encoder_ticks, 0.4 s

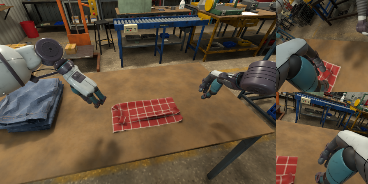R joints 82 91 -65 128 45 -51 82, 626 -427 172, 20 22 -95, 92 -39 11, 22, tips 22 37 153, 30 79 154, 6 80 154. L joints 108 47 -83 100 118 -73 -82, 666 96 173, 16 -12 -98, 60 80 0, 22, tips 21 -36 153, 30 -80 154, 5 -79 154. Torso joints 437. Base. Head -12 41. Camera 218 -17 599, 74 -15 -66, -20 -98 0
2980,3082,1305,3507,2564,1467,2984,22,22,37,153,30,79,154,6,80,154,3279,2577,1104,3186,3390,1223,1113,22,21,-36,153,30,-80,154,5,-79,154,437,0,0,2048,1916,2518

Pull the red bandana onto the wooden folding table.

2980,3082,1304,3507,2563,1468,2985,23,22,36,153,30,79,154,6,80,154,3286,2570,1094,3199,3365,1248,1181,34,21,-30,153,30,-86,154,5,-86,154,437,0,0,2048,1917,2518
